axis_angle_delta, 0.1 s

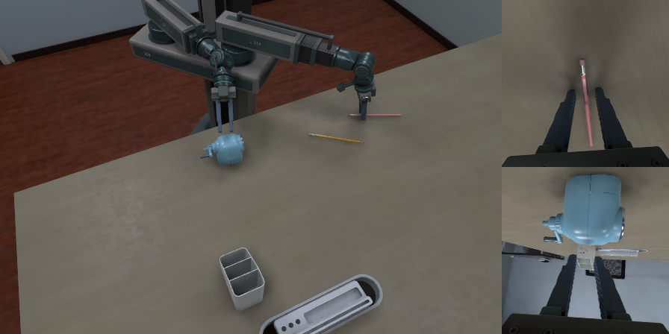R 419 305 129, 76 42 -49, -48 88 0, 26. L 30 705 13, -10 22 -97, -91 -42 0, 29. Camera 1070 695 958, -53 -24 -81, -42 91 0

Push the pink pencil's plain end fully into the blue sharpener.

right position: 0.0 0.0 0.0; rotation: -0.79 0.62 0.00 0.2
left position: 0.0 0.0 0.0; rotation: -1.00 0.07 -0.04 0.1; gripper: 0.0
